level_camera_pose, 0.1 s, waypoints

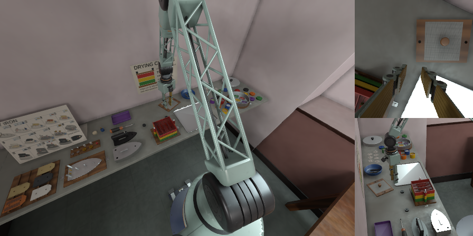R -83 728 801, 0 100 -3, 74 1 68, 42. Base. Head -28 49. Camera 838, 0 75 66, 100 0 0
R479682450500600497574501568042 B500500500 E500500

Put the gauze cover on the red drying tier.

R479688470500600500567500574042 E501499
